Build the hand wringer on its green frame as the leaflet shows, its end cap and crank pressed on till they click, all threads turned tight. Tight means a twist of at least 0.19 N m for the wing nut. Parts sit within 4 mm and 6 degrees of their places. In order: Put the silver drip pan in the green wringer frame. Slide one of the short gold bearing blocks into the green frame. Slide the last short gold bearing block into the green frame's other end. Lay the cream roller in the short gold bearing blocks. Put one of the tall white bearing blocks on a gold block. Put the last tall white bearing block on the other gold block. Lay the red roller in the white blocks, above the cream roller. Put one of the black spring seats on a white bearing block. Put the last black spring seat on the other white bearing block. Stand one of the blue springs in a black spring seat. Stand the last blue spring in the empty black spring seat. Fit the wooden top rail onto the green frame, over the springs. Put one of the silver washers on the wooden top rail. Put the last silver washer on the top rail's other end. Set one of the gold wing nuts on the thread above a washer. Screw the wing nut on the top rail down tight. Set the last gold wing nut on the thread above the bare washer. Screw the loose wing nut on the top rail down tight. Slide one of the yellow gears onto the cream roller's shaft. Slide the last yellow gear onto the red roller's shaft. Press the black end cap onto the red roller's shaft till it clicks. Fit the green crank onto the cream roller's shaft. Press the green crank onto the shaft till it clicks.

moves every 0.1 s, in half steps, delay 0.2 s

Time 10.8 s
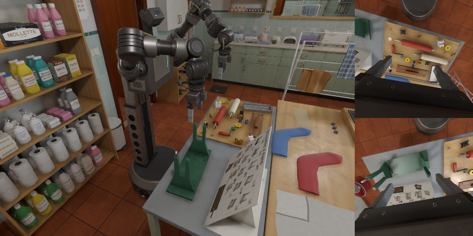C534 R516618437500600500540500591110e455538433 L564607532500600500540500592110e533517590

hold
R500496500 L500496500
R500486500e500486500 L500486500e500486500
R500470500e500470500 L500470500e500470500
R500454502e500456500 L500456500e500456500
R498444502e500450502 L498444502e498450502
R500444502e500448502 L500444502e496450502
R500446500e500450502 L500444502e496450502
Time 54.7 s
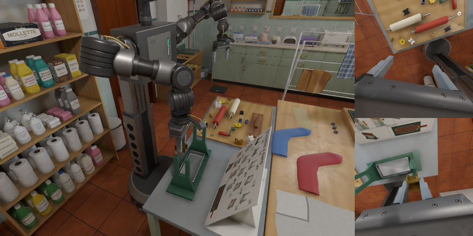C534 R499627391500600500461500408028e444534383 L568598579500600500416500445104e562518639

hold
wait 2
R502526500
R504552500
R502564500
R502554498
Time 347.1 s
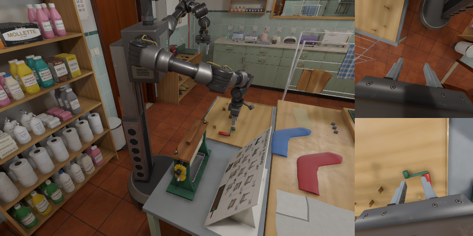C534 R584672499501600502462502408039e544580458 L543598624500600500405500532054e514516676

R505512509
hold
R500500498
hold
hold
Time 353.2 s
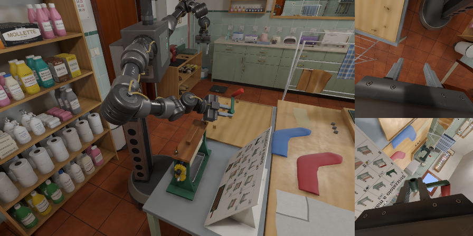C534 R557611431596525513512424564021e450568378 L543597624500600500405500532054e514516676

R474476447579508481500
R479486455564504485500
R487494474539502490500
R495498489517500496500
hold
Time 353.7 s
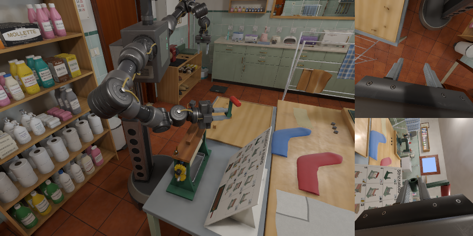C534 R550605418599502514501400504021e446564378 L543597624500600500405500532054e514516676

hold
hold
hold
B500500499
B500500493
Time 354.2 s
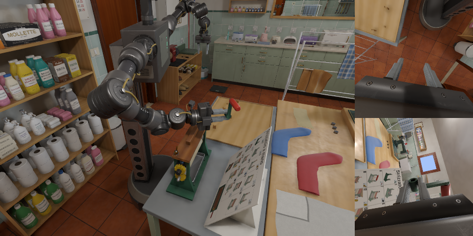C534 R550605418599500514500400500021e446564378 L543597624500600500405500532054e514516676

B500500480
R498500500 B500500463
R496500498 L500500496 B500500449
B500500438
R496500496500502498500 L500498496 B500500429
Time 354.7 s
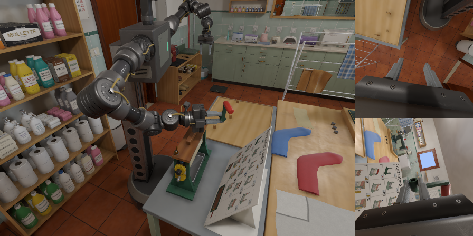C534 R539605409600501505501400500021e432564379 L551598615500600500409500540054e526516670

L500498498 B500500425
B500500423
B500500424
B500500430
B500500437
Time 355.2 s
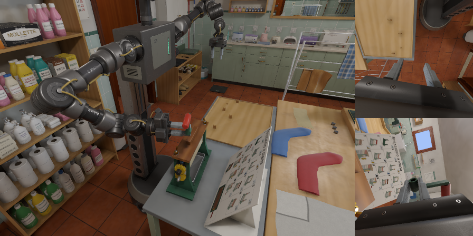C534 R501605388597500478500400500021e390565387 L567597584500600500422500563054e557516643

B500500448
L500500502 B500500461
R502498502 B500500476
R504498502 L501500506
R506498503
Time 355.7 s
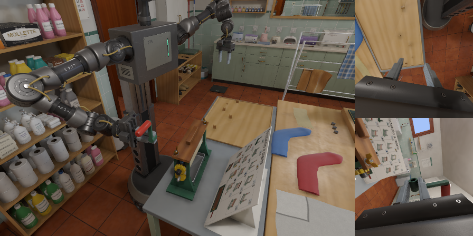C534 R474605381592500461500400500021e365565399 L572597562500600500434500575054e573516622

hold
hold
L498500500
R498500500500498500500
hold
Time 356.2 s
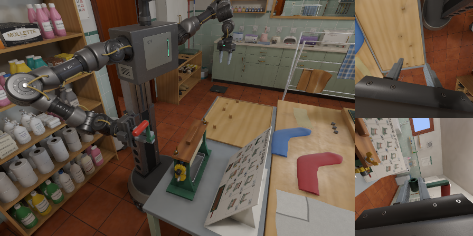C534 R475605381592500461500400500021e365565399 L573597563500600500434500575054e573516623

R500498500
hold
hold
hold
R500532500
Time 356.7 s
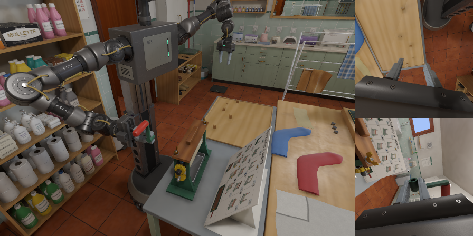C534 R475605381592500462500400500021e365565399 L573597563500600500434500575054e573516623

R500570500
R500612500
R500636500
R500652500
R500654500
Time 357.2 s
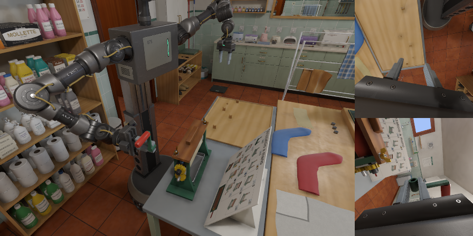C534 R475623381593500462500400500021e369579399 L572597563500600500434500575054e573516623

R500650502
R498638502e542604535
R500610502e539582531
R500578500
R500544500
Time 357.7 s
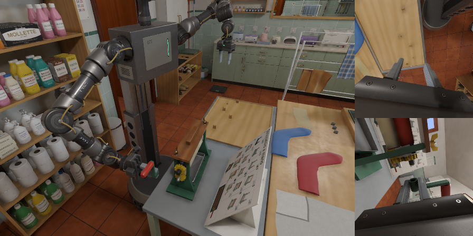C534 R475657381593499462499400500021e379605407 L572597563500600500434500575054e573516623

hold
R500500500
hold
hold
hold
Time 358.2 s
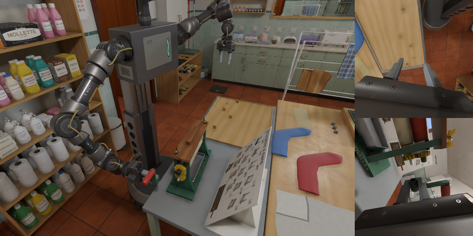C534 R475663381592500462500400500021e381609409 L572597563500600500434500575054e573516623

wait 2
R529498489
R561498479
R588498468
R590500468
R576496484
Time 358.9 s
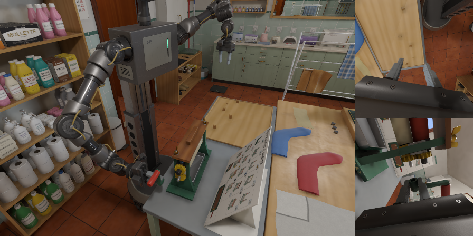C534 R484663377593500462500400500021e386612408 L572597563500600500434500575054e573516623

R554496506e537510494
R530498519
R516498522
R511500525
R513500532
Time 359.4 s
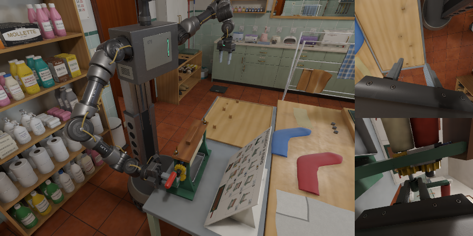C534 R496662377592500462500400500021e394614407 L572597563500600500434500575054e573516623

R511498527500498498500
hold
hold
hold
R500496504
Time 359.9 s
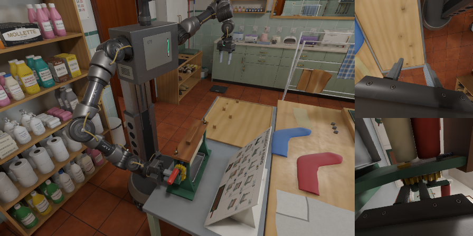C534 R498663381592500462500400500021e394615408 L573597563500600500434500575054e573516623

R500496504500498500510
hold
hold
hold
hold
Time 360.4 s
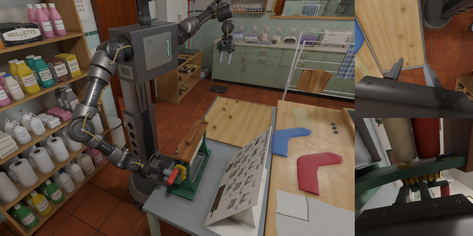C534 R498662381593500462500400500031e394615408 L573597563500600500434500575054e573516623

hold
R494502501
R483500506
R473500509
R467500510
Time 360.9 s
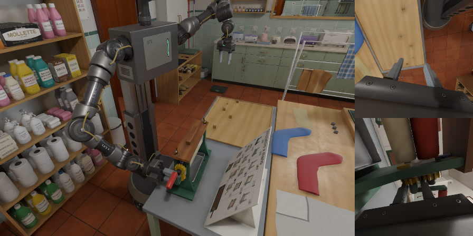C534 R497662382593500462500400500031e393615408 L573597563500600500434500575054e573516623

R468500502500500500469
R472500485
R479500468
R489500454
R503498456
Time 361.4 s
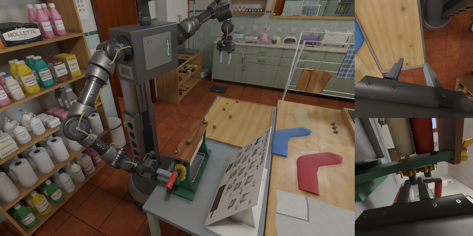C534 R490662380593500462500400500006e389613408 L572597563500600500434500575054e573516623

R520498464
R529502479
R531500489
R524500503e521504496
R517498512
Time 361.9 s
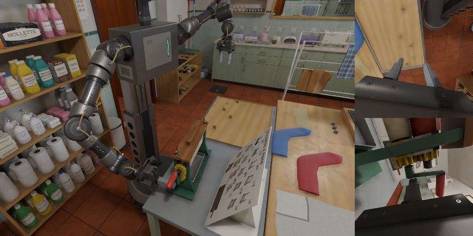C534 R494662373593500463500400500000e392614407 L572597563500600500434500575054e573516623

R510500521
R511500529
R513502532
R517502542
R519500546
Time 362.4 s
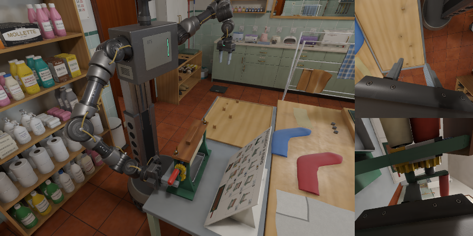C534 R496662375592500460500400501000e394614407 L572597562500600500434500575054e573516623

R519502546
R519502546 L504504515
hold
hold
R511502529
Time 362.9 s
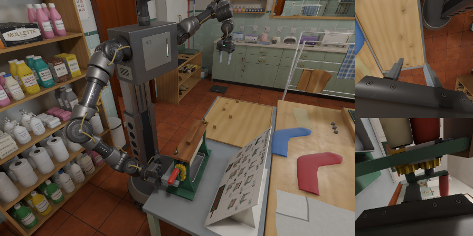C534 R496662375591500459500400501000e393614408 L572597561501600500434500576054e573516623

R501502512
R492502499
R487502487 L505502507
R486502484
R486502484 L499498492
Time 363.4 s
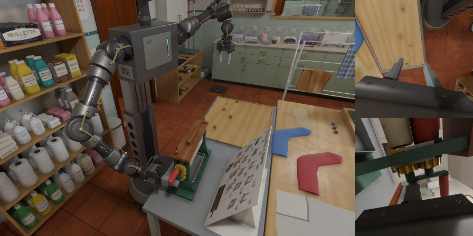C534 R496662375593500462500400500000e393614407 L573598564500600500434500575054e573516624

R491502493 L497498492
hold
hold
hold
R502498502 L500500504
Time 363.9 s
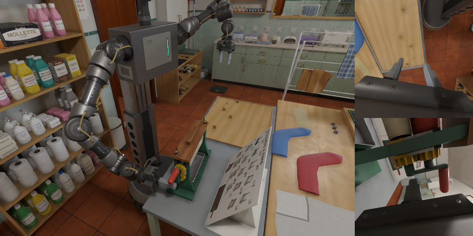C534 R493662373593500462500400500000e392613407 L572597562500600500434500575054e573516622

R504500502
R504500500
L500500500
hold
hold
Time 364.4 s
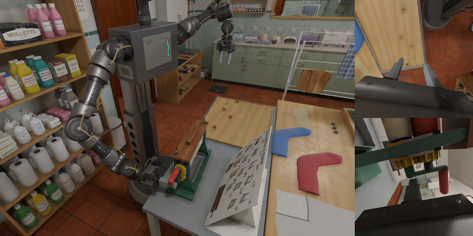C534 R494662373593500462500400500000e392613407 L572597563500600500434500575054e573516623

hold
hold
hold
hold
hold
hold
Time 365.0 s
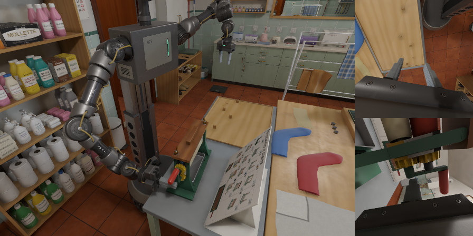C534 R494662373593500462500400500000e392613407 L572597563500600500434500575054e573516623

hold
R498500500
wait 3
R477484504e483482490
R457466505e464462484
R456434501e449438474
R476414495e457434471
R510424485e483450474
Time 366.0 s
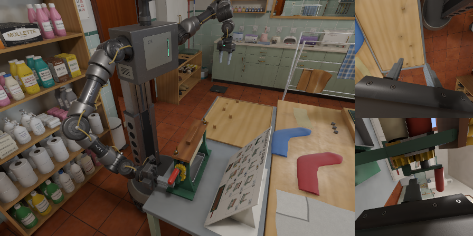C534 R489658373593500462500400500000e387607404 L573598563500600500434500575054e573516623

R536450480e508476481
R551480479e527502489
R549494479
R530502487
hold
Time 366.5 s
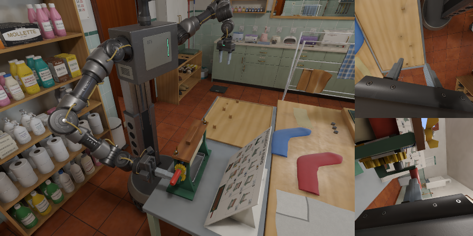C534 R494645370593500462500400500000e387601400 L573598563500600500434500575054e573516623

R500500500
hold
hold
R473500511
R441500524
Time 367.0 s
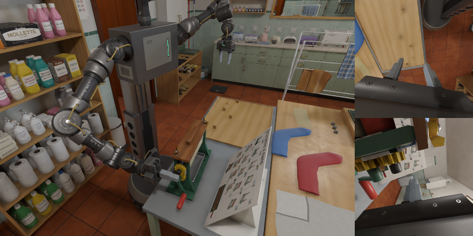C534 R496645369593500462500400500000e389602400 L572597563500600500434500575054e573516623

R401496539
R386480546500500498540
R405440538500500498540
R441404526500500498540
R477398511500500500540
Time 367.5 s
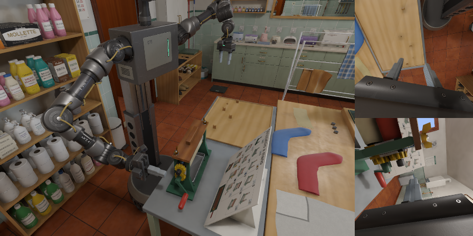C534 R478643376593500462500400500009e375593402 L572597563500600500434500575054e573516623

R496422504498500500540
R502456500498500500540
R500482500500500498540
R498496500500498498536
hold
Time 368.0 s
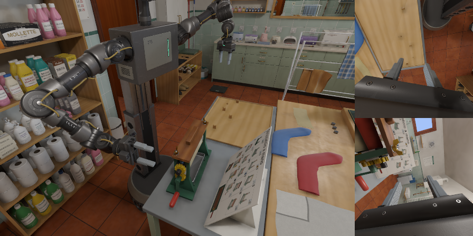C534 R473626378592500462500400500081e369579400 L573598563500600500434500575054e573516623

hold
hold
hold
hold
hold
